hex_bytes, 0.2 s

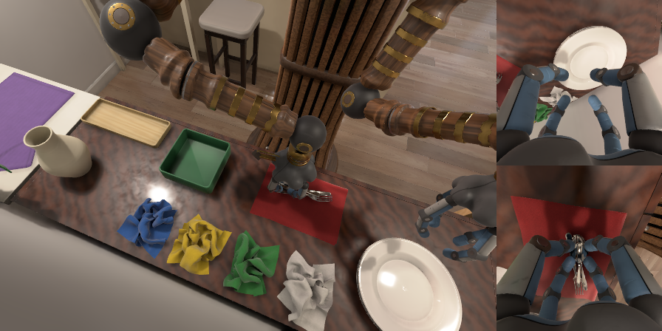R 139 706 303, 0 100 0, 86 0 50, 30, tips 0 -25 179, 26 0 179, 0 25 179, -24 0 179. L 472 558 110, -14 93 -35, 97 6 -23, 60, tips 0 40 179, 39 0 179, 0 -39 179, -40 0 179. Base. Camera 745, 2 88 47, 100 -2 0

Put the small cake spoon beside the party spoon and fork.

80080181E800800800EC6800800800800800800800800800800800800800800800800800800B13800800800800800800800800800800800800800800800
